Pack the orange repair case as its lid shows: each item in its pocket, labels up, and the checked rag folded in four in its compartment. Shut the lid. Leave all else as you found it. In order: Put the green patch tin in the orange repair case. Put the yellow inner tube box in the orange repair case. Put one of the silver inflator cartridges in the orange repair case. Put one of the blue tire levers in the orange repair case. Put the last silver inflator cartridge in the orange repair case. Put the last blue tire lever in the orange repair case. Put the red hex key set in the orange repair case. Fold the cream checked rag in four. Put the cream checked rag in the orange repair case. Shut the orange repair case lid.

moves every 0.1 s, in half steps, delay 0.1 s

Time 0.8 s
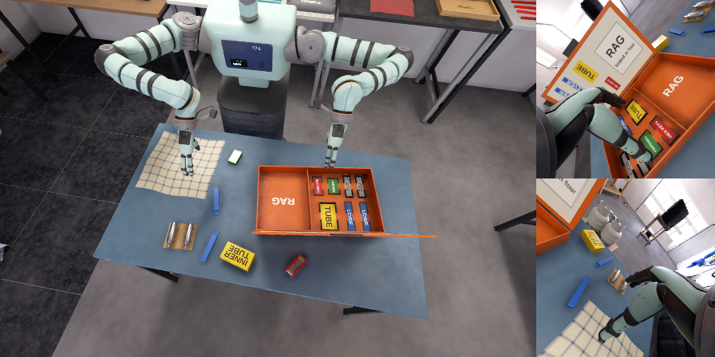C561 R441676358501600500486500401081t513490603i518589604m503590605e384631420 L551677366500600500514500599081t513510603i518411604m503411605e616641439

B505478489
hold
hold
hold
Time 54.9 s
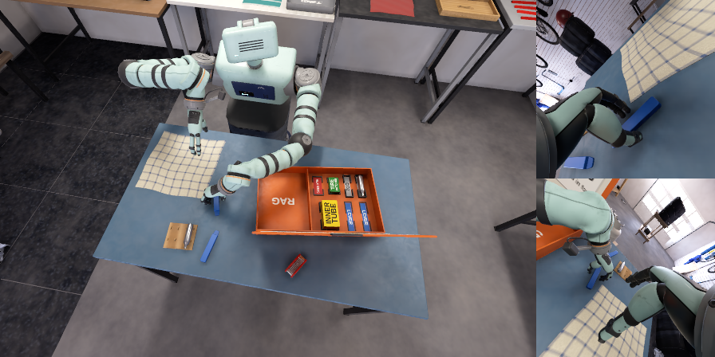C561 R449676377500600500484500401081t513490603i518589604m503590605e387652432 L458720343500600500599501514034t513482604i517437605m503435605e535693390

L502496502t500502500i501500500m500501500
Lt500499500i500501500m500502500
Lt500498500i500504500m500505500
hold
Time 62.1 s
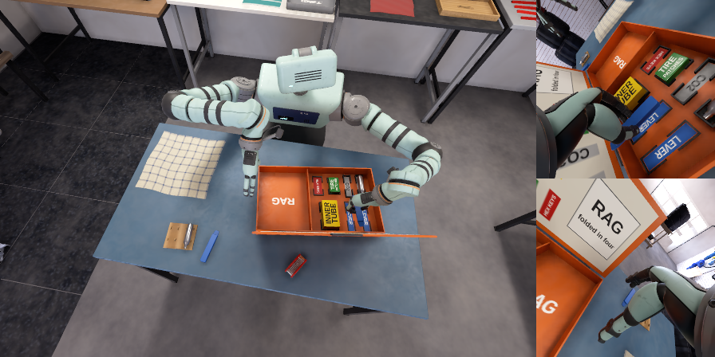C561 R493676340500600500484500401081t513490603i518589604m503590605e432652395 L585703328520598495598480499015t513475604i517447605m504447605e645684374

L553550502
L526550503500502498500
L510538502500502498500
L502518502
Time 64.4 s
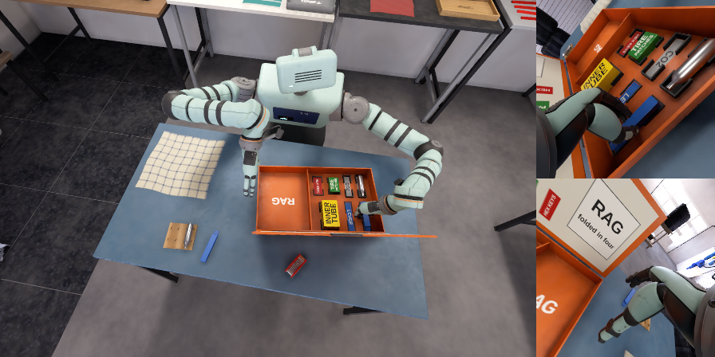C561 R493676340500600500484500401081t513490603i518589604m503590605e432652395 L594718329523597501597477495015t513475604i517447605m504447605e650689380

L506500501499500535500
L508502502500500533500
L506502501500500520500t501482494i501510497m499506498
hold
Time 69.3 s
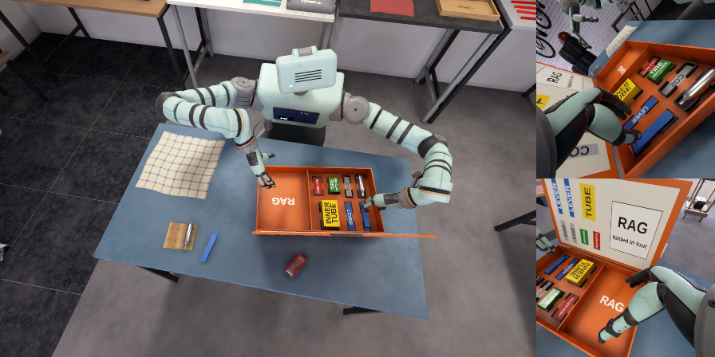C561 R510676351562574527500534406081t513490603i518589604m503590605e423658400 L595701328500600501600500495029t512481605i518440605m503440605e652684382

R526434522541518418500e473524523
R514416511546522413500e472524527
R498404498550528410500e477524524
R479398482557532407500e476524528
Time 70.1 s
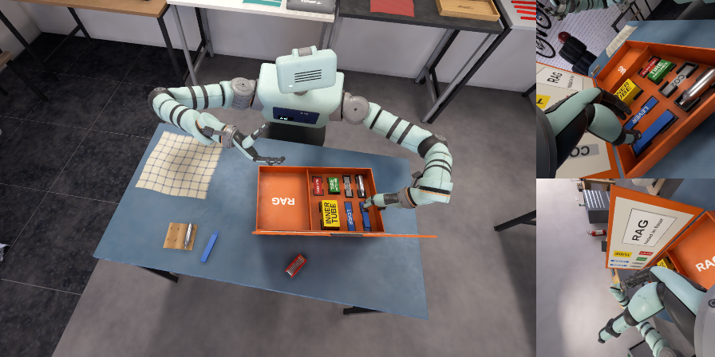C561 R506635345582443494545570445081t513490603i518589604m503590605e412665413 L595701329500600501600500495029t512481605i518440605m503440605e652684382

R443456470578518415500
R459476480581510422500
R474492487581506428500
R481510484583506433500e501502496
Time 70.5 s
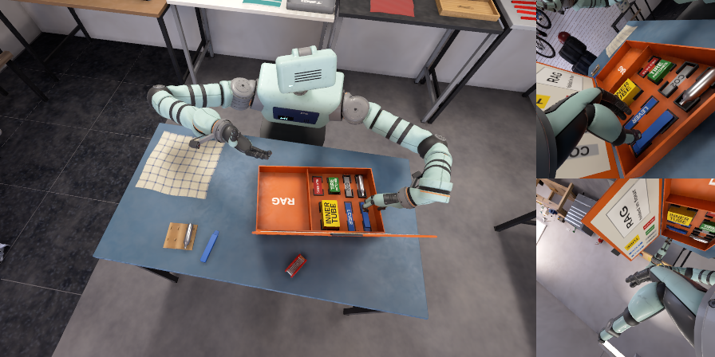C561 R493627337535425443580555477081t513490603i518589604m503590605e409667417 L595701328500600501600500495029t512481605i518440605m503440605e652684382

R475526473586508437500e502510488
R459546457589516442500e505508483
R443562446590526444500e507506485
R429576445594532447500e507508477
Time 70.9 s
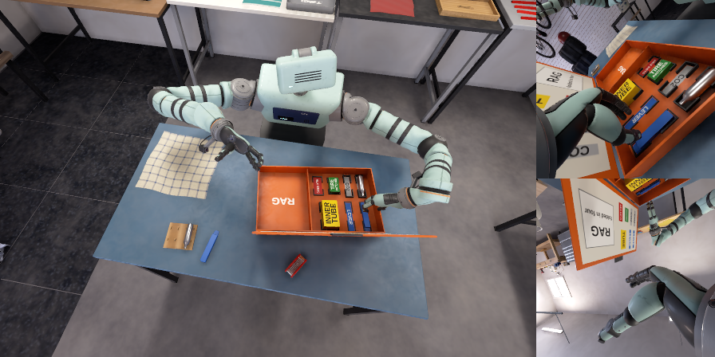C561 R484637328500470405598521493081t513490603i518589604m503590605e410667416 L595701328500600501600500495029t512481605i518440605m503440605e652685382

R422590452595534453500e510516471
R425598465594532457500e510518471
R434596485591528461500e509518473
R448588506586522466500e512518470
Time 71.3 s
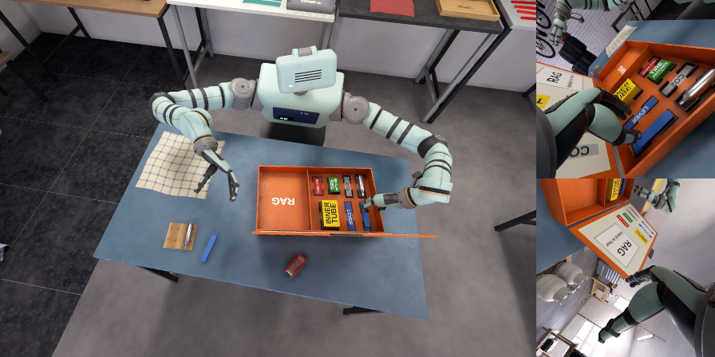C561 R468660318479542412597497475081t513490603i518589604m503590605e411670412 L595701328500600501600500495029t512481605i518440605m503440605e652684382

R462578519581514471500e512520472
R472564529572508474500e511516476
R479550535564504476500e511516478
R485536536555500478500e511516478
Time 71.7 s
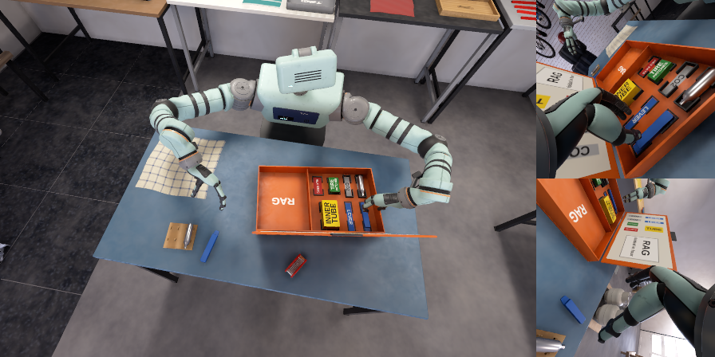C561 R460678324487587453593494463081t513490603i518589604m503590605e412673408 L595701328500600501600500495029t512481605i518440605m503440605e652684382

R489526535549496481500e510516480
R490518531540494485500e510514482
R491512527531494488500e510512482
R493508523525494489500e509510484
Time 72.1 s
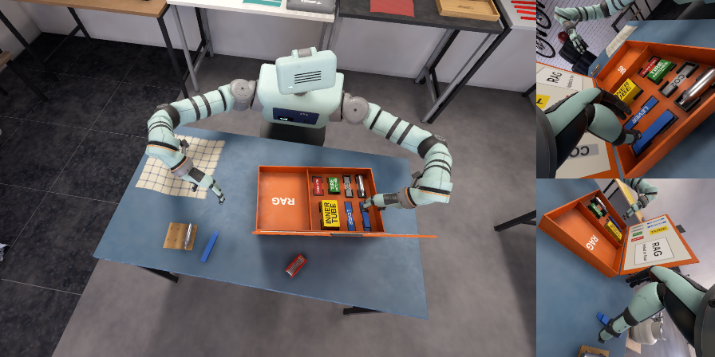C561 R458684332500599484593494464081t513490603i518589604m503590605e414676405 L595701328500600501600500495029t512481605i518440605m503440605e652685382

R495504517518494491500e509508485
R496502511513496494500e509506485
R496500507
R499498504
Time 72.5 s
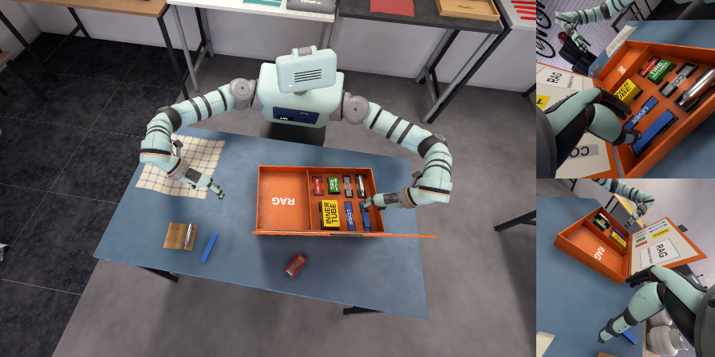C561 R457686335507600497594493467081t513490603i518589604m503590605e415678403 L595701329500600501600500495029t512481605i518440605m503440605e652684382

R499496504500500500500
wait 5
R501496504
hold
hold
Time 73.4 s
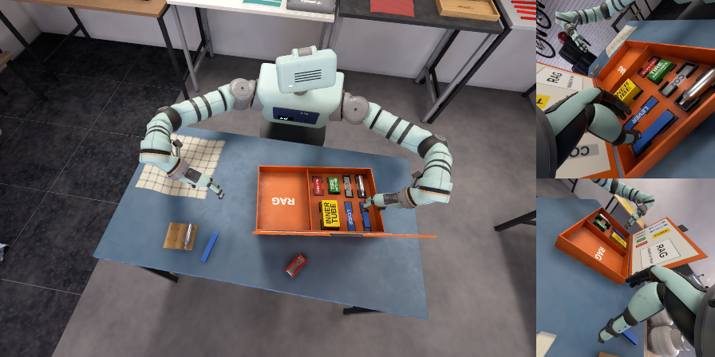C561 R457686335507600498594493467081t513490603i518589604m503590605e415678403 L595701328500600501600500495029t512481605i518440605m503440605e652684382

R500496502
hold
R498490500t500505501i500495501m500495500
R493478495496496501500t500510501i500490501m500489500
R482474478489492504500t500511501i500488501m500488500
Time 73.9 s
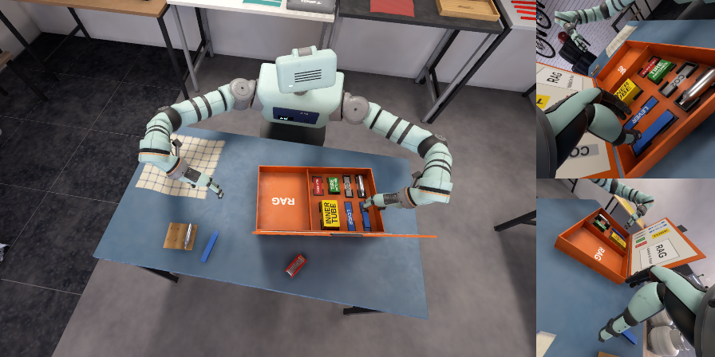C561 R456684335506600497594493467081t513492604i518586605m503587605e415678403 L595701328500600501600500495029t512481605i518440605m503440605e652684382

R464484454478486508500t500513500i500488500m500488500
R449496437469482512500t500512500i500489500m500488500
R441504427462478515500t500504500i500498500m500498500
R443514430462478517500t500502500i500500499m500499500
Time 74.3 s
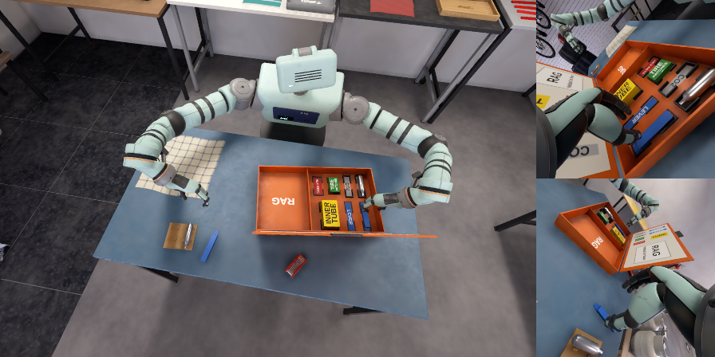C561 R447682323502598480598494480052t513507605i518571606m503572605e420676397 L595701328500600501600500495029t512481605i518440605m503440605e652684382

R454530444467482514500t500501500i500499500m500499500
R467546461476488509500t500510500i500493500m500495500
R478564477487494506500t500501500i500498500m500499500
R490574488t500503500i500498500m500499500
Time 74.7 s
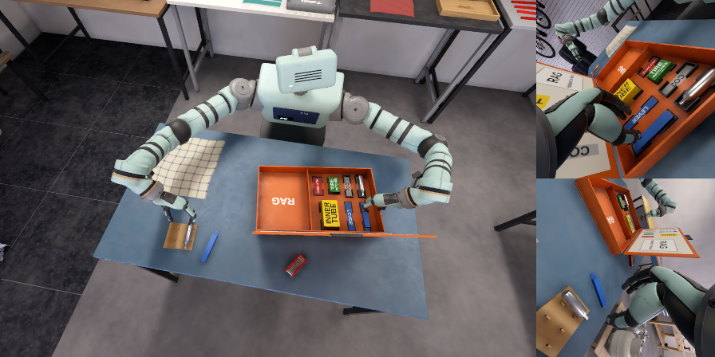C561 R439690311498592460600499493045t513511605i518568605m503570605e425680391 L595701328500600501600500495029t512481605i518440605m503440605e652684382

R496576497t500498500i500501500m500499500
R500568502
R499552504
R499532504
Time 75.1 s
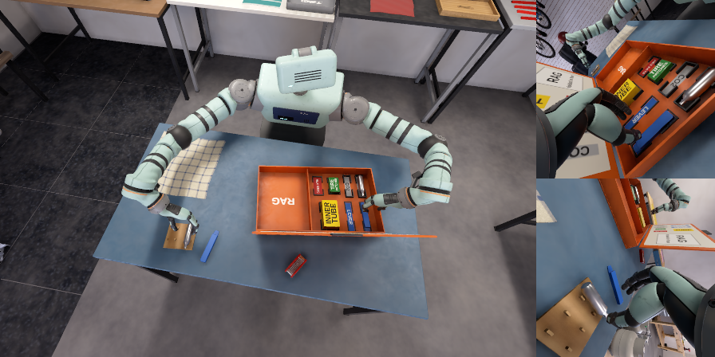C561 R438706309498591459600500493046t513510605i518569605m504569605e423690393 L595701328500600501600500495029t512481605i518440605m503440605e652684382

R499512504
hold
hold
R500516502t500505500i500495500m500495500
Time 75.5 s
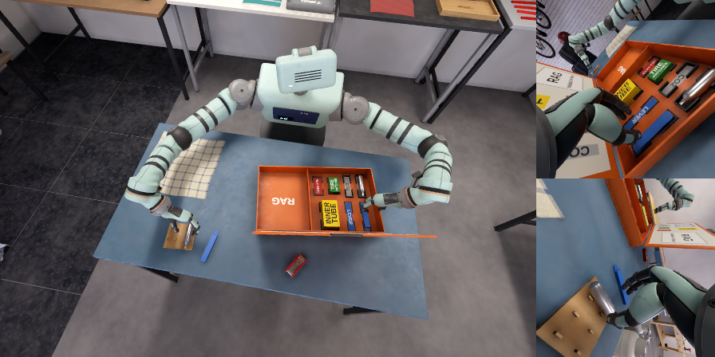C561 R437709309498591459600500493046t513510605i518569605m504569605e422693394 L595701329500600501600500495029t512481605i518440605m503440605e652684382

R500534500500500502500i500497500m500498500
R498538498t500501500i500498500m500498500
R498530500t500502500i500498500m500499500
R500518502500502500500t500509498i500493499m500496499
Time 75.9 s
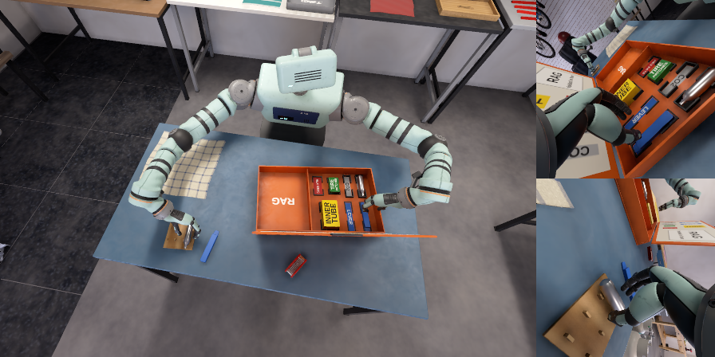C561 R437717309497591459600500493040t513514605i518566605m504566605e422696394 L595701328500600501600500495029t512481605i518440605m503440605e652684382

Rt500503500i500498500m500499500
Rt500508498i500494499m500496499
Rt500500501i500499500m500498500
Rt500503500i500496500m500495500
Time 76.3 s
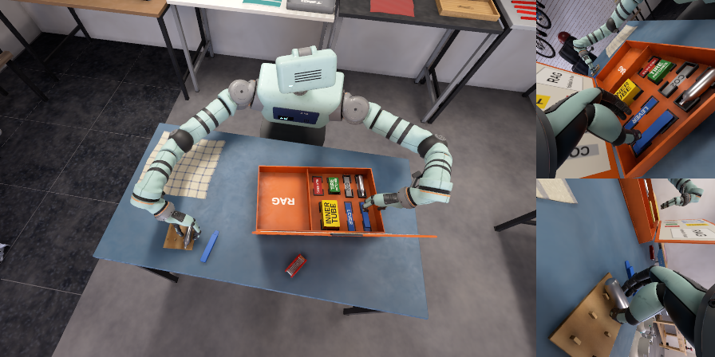C561 R437718309496591459600500492029t513520604i518560605m504563605e422698395 L595701329500600501600500495029t512481605i518440605m503440605e652684382

Ri500497501
Rt500504500m500496500
Ri500496500m500496500
Rt500503500i500494499m500496500
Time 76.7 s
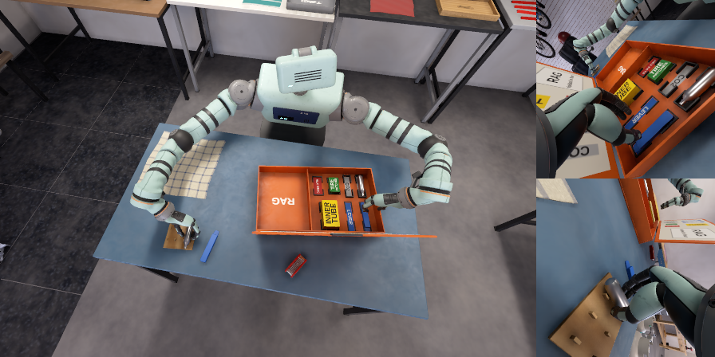C561 R437718309497591459600500492023t513522604i518557606m504558605e422698395 L595701328500600501600500495029t512481605i518440605m503440605e652684382

Rt500503500i500494500m500496500
Rt500499500i500499500m500496500
Ri500501500m500495500
Rt500504499i500496499m500499500
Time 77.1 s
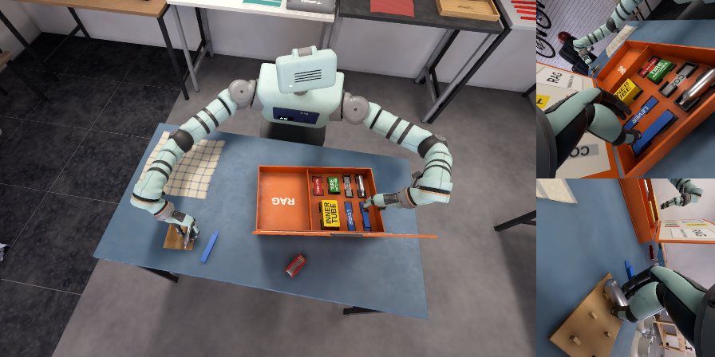C561 R437718309497591459600500492020t513522605i518554606m504554605e422698395 L595701329500600501600500495029t512481605i518440605m503440605e652684382

Rt501513497i500491498m500499499
Rt501520494i499487496m500497498
R500494502t502520494i499487496m500495498
R500476502i499486495m500494498
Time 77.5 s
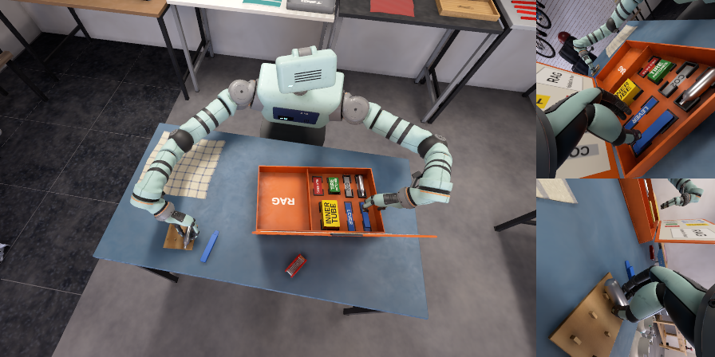C561 R437718309497591460600500492017t513524604i518553606m503554605e422698395 L595701328500600501600500495029t512481605i518440605m503440605e652684382

R501456504
R501436504
R502424502
R502428502
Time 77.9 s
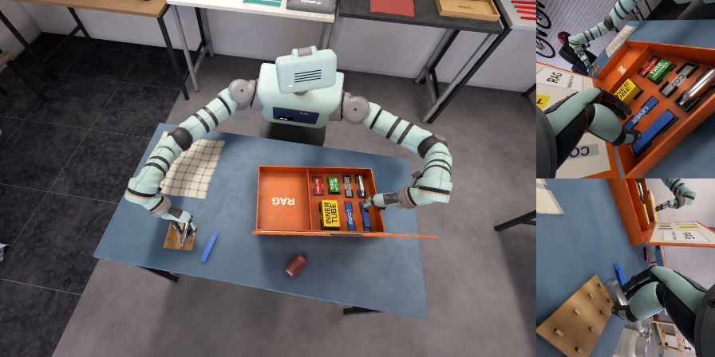C561 R437708309497591459600500492016t513524604i518553606m503554605e423693394 L595701329500600501600500495029t512481605i518440605m503440605e652684382

R501440504
R499464504
hold
hold
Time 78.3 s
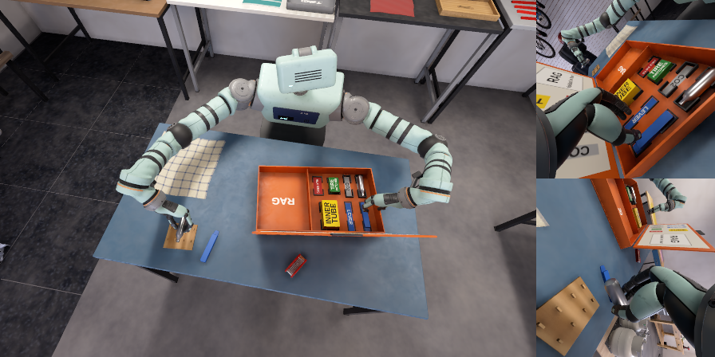C561 R437698309497591460600500492016t513524604i518553606m503554605e424686391 L595701329500600501600500495029t512481605i518440605m503440605e652684382

hold
R502496502 B500501500
B495506500
B487516500
B479527500
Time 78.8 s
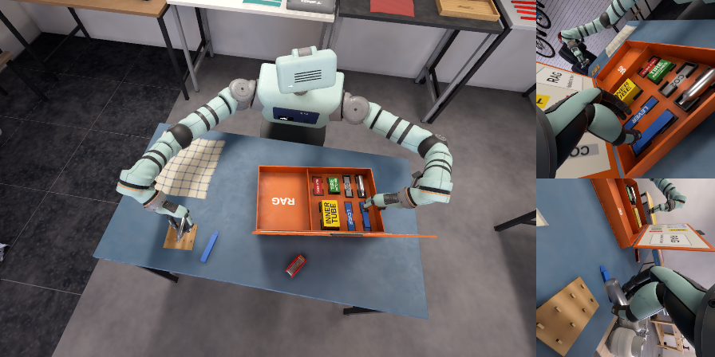C561 R437699309497591460600500492016t513524604i518553606m503554605e426686392 L595701329501600501600499495029t512481605i518440605m503440605e653684383

B471536500
B466542501
B464546501
B465545500
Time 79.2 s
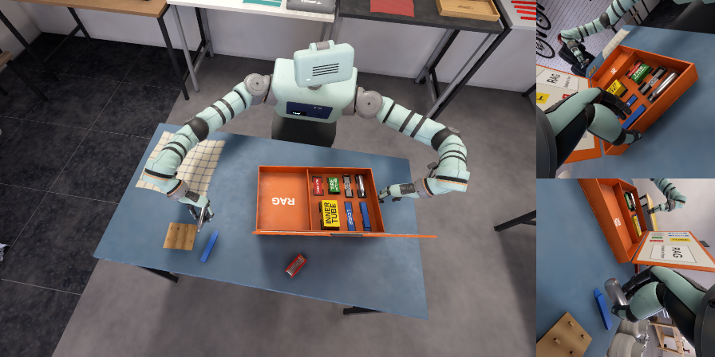C561 R455698319497591459600500492016t513524604i518553606m503554605e442686401 L613701339500600501600500495029t512481605i518440605m503440605e670684393

B468541500
B473534501
B480525501
B489514500
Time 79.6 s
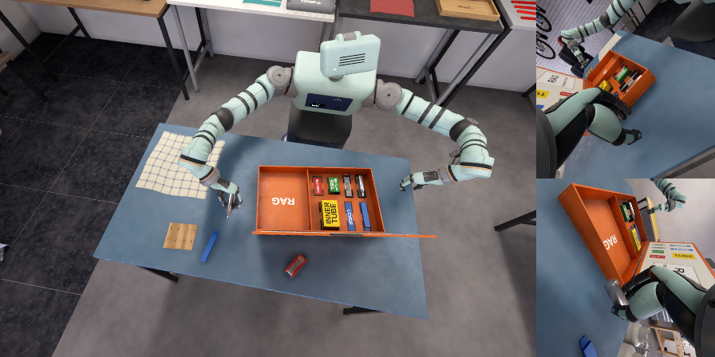C561 R476698329496591459600501492016t513524604i518553606m503554605e462686412 L633701350500600501600500495029t512481605i518440605m503440605e690684403

hold
hold
hold
hold
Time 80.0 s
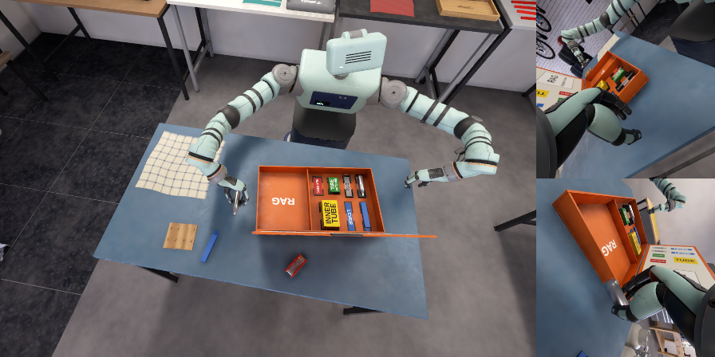C561 R478699331497591460600500492016t513524604i518553606m503554605e466686414 L636701351500600501600500495029t512481605i518440605m503440605e693685405

hold
hold
hold
hold
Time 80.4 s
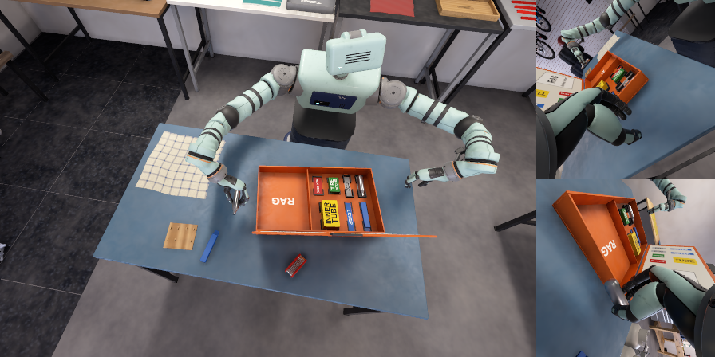C561 R479698332497591459600500492016t513524604i518553606m503554605e466686414 L637701352500600501600500495029t512481605i518440605m503440605e694684406

hold
hold
R522496511
R546498515502500500500
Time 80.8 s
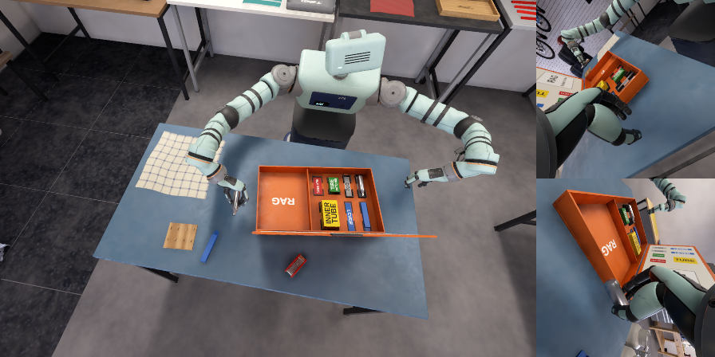C561 R479698331497591459600500492016t513524604i518553606m503554605e466686414 L636701352500600501600500495029t512481605i518440605m503440605e694684405

R569500522
R586500527502498498500
R598502532
R604500533504498499500
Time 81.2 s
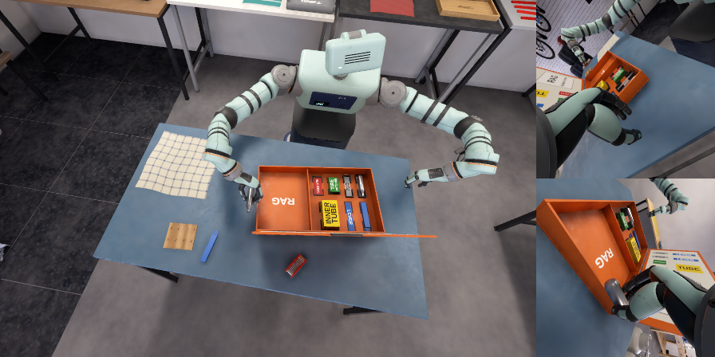C561 R493699335496592461600501493016t513524604i518553606m503554605e464690416 L636701352500600501600500495029t512481605i518440605m503440605e694684405

R606500533504498499500
R608500531504498499500
R608500531505498497500
R606500531
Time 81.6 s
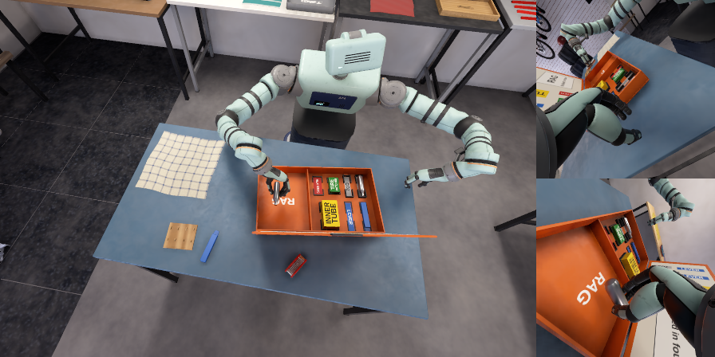C561 R516700342496593463600502494016t513524604i518553606m503554605e466692414 L636701352500600501600500495029t512481605i518440605m503440605e694684405

R606500531502498498500
R606500533504496499500
R606500533
R606500531502498498500
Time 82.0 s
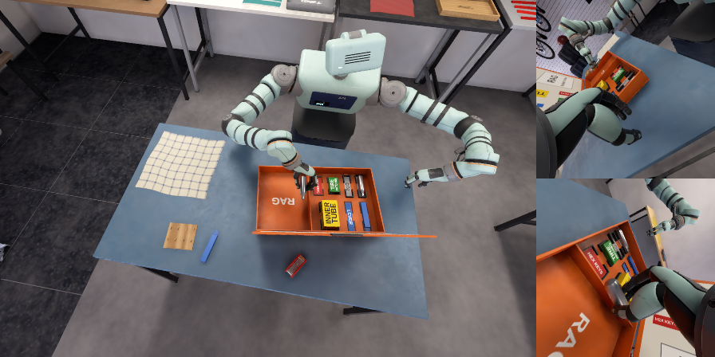C561 R539701349497594466600501495016t513524604i518553606m503554605e472692409 L636701352500600501600500495029t512481605i518440605m503440605e694684405

R604500531502498498500
R604500533502498498500
R604500533502498498500
R602504532504498499500
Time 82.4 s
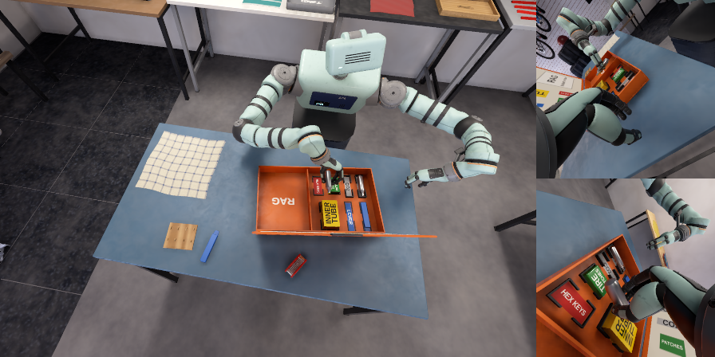C561 R563702355498595467600501496016t513524604i518553606m503554605e484690401 L636701352500600501600500495029t512481605i518440605m503440605e694684405

R586522527
R565540521
R536546513
R513538507500498498500
